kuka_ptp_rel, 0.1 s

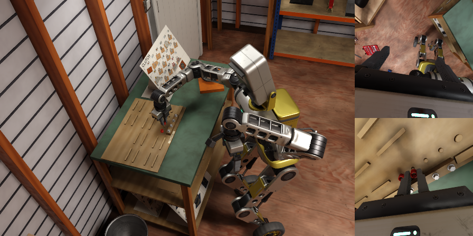R joints 65 57 -67 94 77 -93 90, 460 -319 49, -1 0 -100, -83 -56 1, 16. L joints 6 143 28 94 -30 110 -154, 283 287 466, 0 0 -100, 0 -100 0, 110. Torso joints 366. Base. Camera 550 980 1527, -9 -66 -75, -97 24 -10

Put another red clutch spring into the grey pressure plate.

R: PTP_REL {A1 0.36, A2 2.92, A3 0.90, A4 2.80, A5 1.41, A6 -1.02, A7 -3.61}
R: GRIP(0.5)
